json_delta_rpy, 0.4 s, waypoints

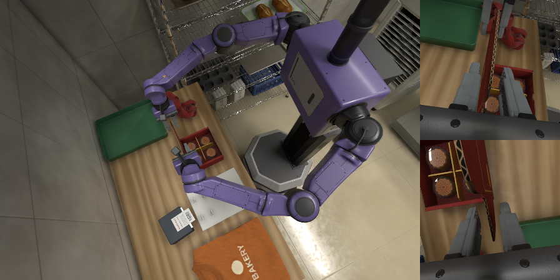R 663 -94 194, -5 34 -94, 99 16 0, 28. L 638 58 264, 13 -81 -57, -99 -16 0, 28. Base. Camera 555 398 1083, -4 -39 -92, -96 27 -7

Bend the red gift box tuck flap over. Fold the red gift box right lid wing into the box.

{"right": {"position": {"x": 0.4, "y": 0.5, "z": -1.6}, "grip": 0.08}, "left": {"position": {"x": 0.4, "y": 0.1, "z": 0.7}, "grip": 0.09}}
